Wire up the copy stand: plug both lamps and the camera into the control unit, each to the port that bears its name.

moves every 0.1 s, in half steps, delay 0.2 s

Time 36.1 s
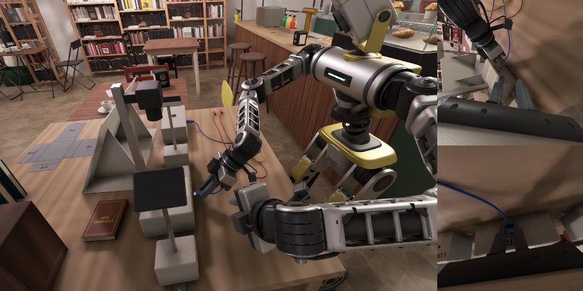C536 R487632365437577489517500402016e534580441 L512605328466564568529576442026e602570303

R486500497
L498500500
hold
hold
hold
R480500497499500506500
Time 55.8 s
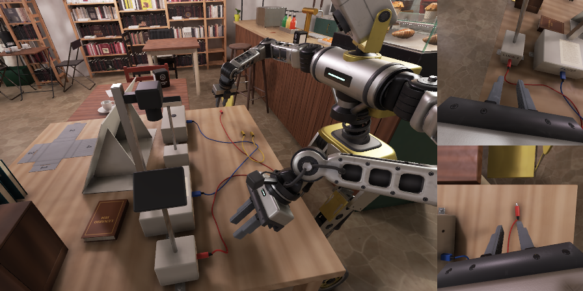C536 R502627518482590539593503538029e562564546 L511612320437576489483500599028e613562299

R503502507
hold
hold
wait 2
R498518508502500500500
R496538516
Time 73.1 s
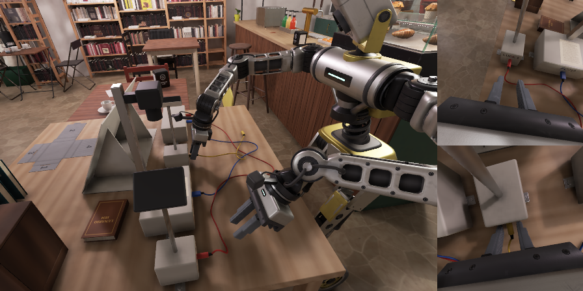C536 R475632414469595494483500598028e521568481 L511612319437576489483500599028e613562299

R504496501
R521470505
R540446513500504500500
R554452531500522500500
R562476551500542498500
R567496567500556498500
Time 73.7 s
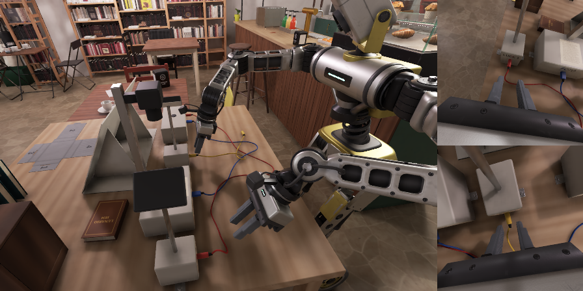C536 R483623417469595496490500599028e521563487 L511612319436576489483500599028e613562299

R571508576500564500500
R572512580502568500500e510500545
R572512580500568498500e512500546
R574512579500568498500
R576514579500570498500
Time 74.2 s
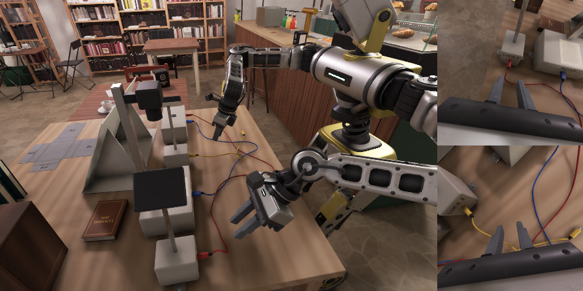C536 R502624437472595514546501589028e524563501 L511612319436576489483500599028e613562299

R576512579500570498500
R575512577500568498500
R569510567502562499500
R557508556502552500500
R540506540500536500500
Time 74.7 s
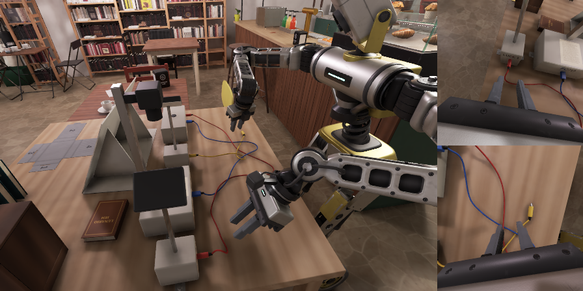C536 R522627458486595528590501544028e530566514 L511612320436576489483500599028e613562299

R525504524500522498500
R512502511500510498500
hold
hold
hold
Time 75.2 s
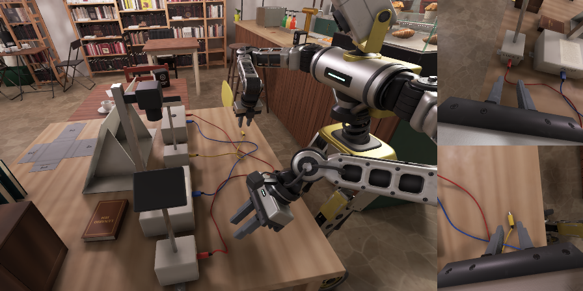C536 R528628464492595530596500526028e533567519 L511612319437576489483500599028e613562299

hold
R498520508
R496538516
R498544516
R499542512
R499538506
R500532502
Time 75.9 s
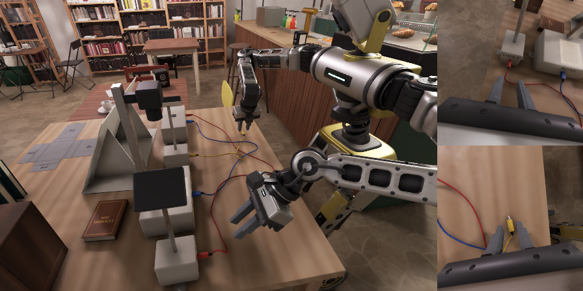C536 R528637467492595530596500526028e535571521 L511612320437576489483500599028e613562299

R500518500
hold
hold
R500504500500500500472
hold
hold
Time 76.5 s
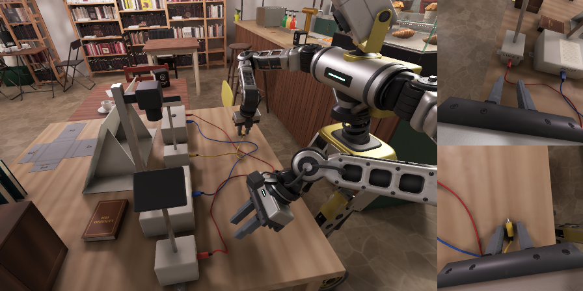C536 R528641467492595530596500526028e535572521 L511612319436576489483500599028e613562299

R498504500
hold
hold
R498482500
R496458499
R488438497500498500500e497466503
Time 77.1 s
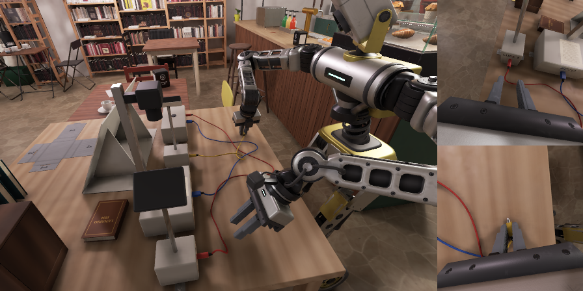C536 R528639467492595530596500526011e535572521 L511612319437576489483500599028e613562299

R477434493500490500500
R460452487500468500500
R444476483500448500500
R431490480500438500500
R423498476500436500500
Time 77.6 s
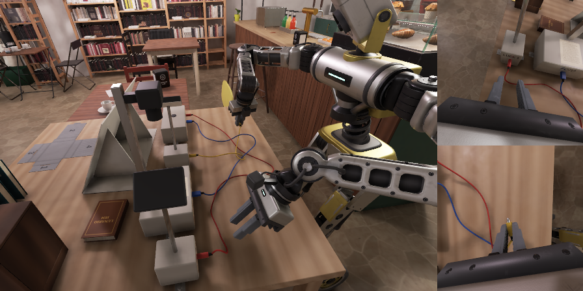C536 R519626464485595527588500547011e534565521 L511612319437576489483500599028e613562299

R422500474500436500500
R424500474500434502500
R424500474500434502500
R424502474500436500500
R426502475500436500500
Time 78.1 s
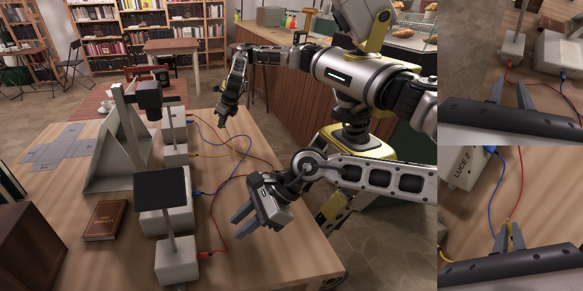C536 R498626458472595514545500590011e532563519 L511612320437576489483500599028e613562299

R428500473500436502500e493492488
R436498477500444502500
R449500482500454500500
R464500488500468500500
R479500493500480502500
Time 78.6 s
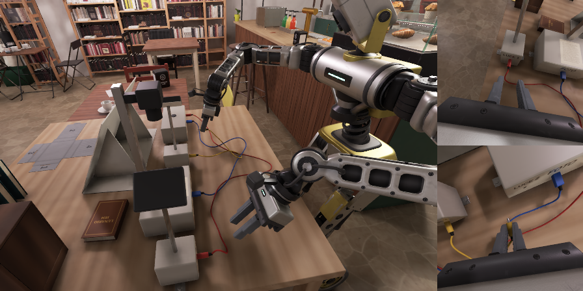C536 R480626451469595497492500600011e530562515 L511612319437576489483500599028e613562299

R493500496
R498500500500498500500
hold
hold
hold
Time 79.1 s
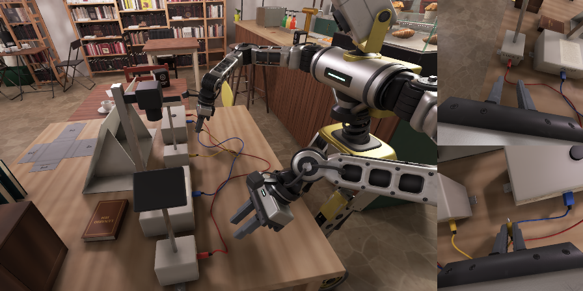C536 R477626450469595495483500599011e530563515 L511612319437576489483500599028e613562299

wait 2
R496508518
R489516539
R484520552
R481520555
R480518553
R478516542
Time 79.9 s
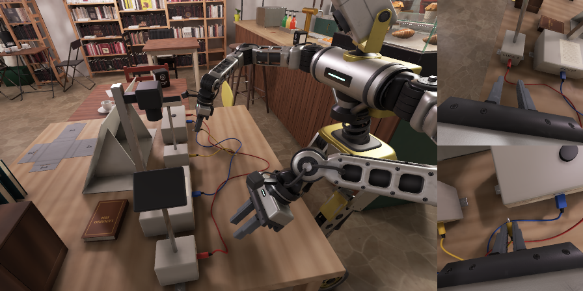C536 R474629459469595494483500599011e533564520 L511612320437576489483500599028e613562299

R476508523
R476502505
R481500495
R484500496
R484500498
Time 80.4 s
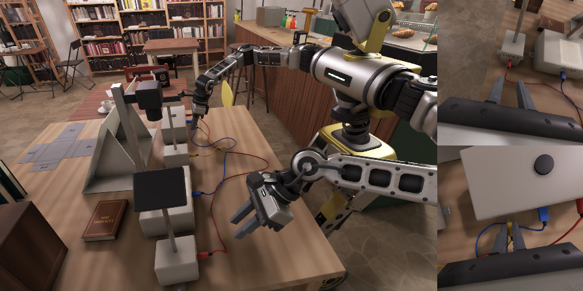C536 R468632466469595494483500599011e533565520 L511612319437576489483500599028e613562299

R484500498
hold
R490500500501500502500
hold
hold
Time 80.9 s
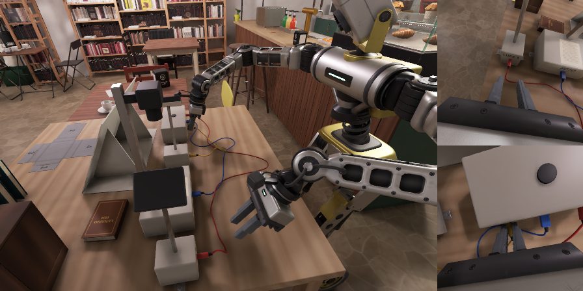C536 R466632465470595495483500599011e532565518 L511612320436576489483500599028e613562299

R482500498
R476500497
R478500497
hold
R490500500
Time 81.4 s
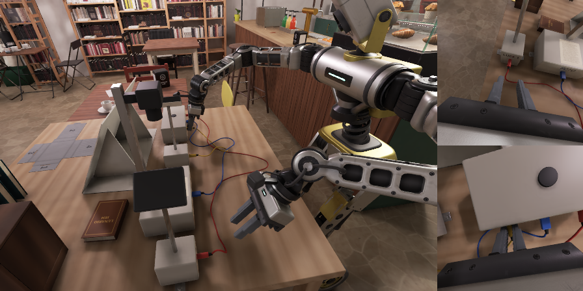C536 R465632465471596496483499599011e531566517 L512612320436576489483500599028e613562299

R496500499
R500500500
R504500501
hold
hold
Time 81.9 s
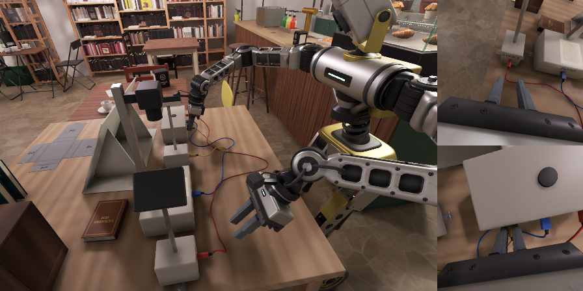C536 R465632465469595495483499599011e532566518 L511612319437576489483500599028e613562299

hold
R504498501500500498517
hold
R504498501500500500500
R500500500
hold
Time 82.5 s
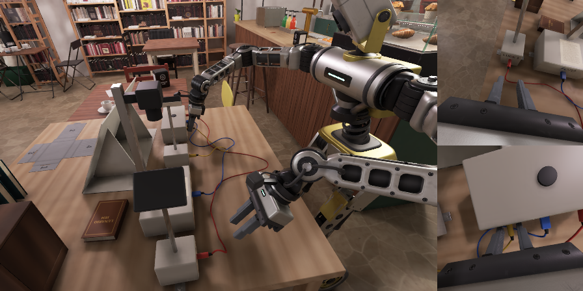C536 R466632465469595495483499599028e532565518 L511612319436576489483500599028e613562299

hold
R514482501
R534450506
R551428510500500500512
R565424513
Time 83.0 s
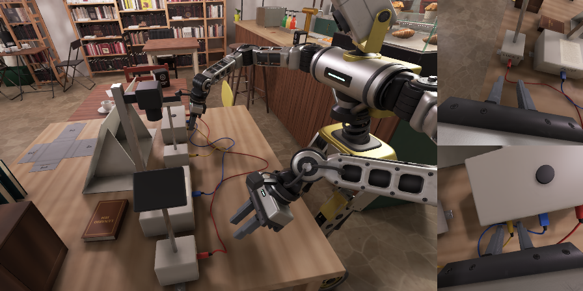C536 R469627466469595495483500599028e534564521 L511612319437576489483500599028e613562299

R571428512500500498518
R573430513e538472542
R565442511500500500506
R547458509
R527476506
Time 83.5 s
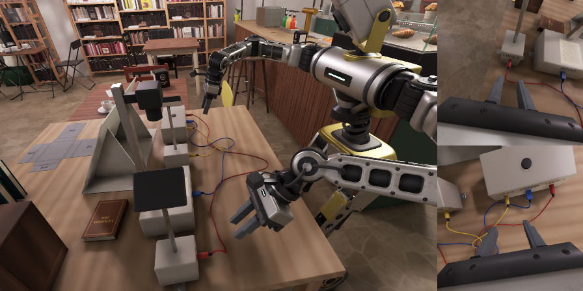C536 R487608469469595495483500598060e543557532 L511612319436576489483500599028e613562299

R512490503
hold
hold
hold
hold
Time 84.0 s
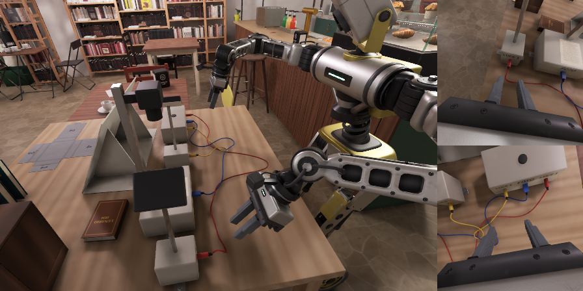C536 R491604470469595495483499598060e545556534 L511612319437576489483500599028e613562299

hold
hold
hold
hold
hold
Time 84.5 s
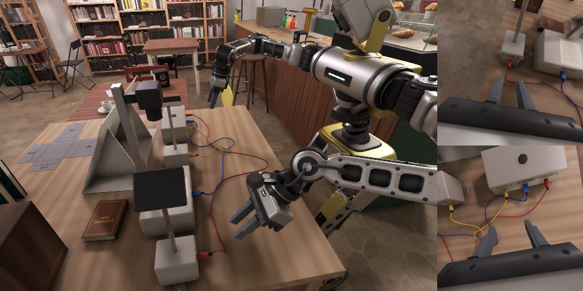C536 R491604470469595495483499598060e545556534 L511612319437576489483500599028e613562299

hold
hold
hold
hold
hold
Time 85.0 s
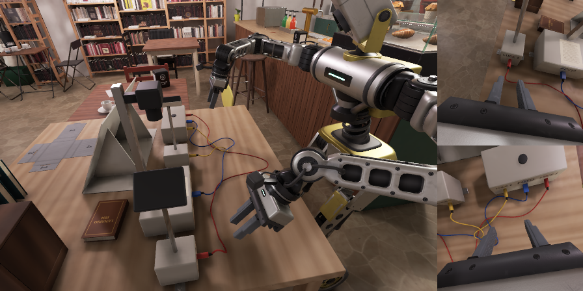C536 R491604470469595495483499598060e545556534 L511612319437576489483500599028e613562299

done
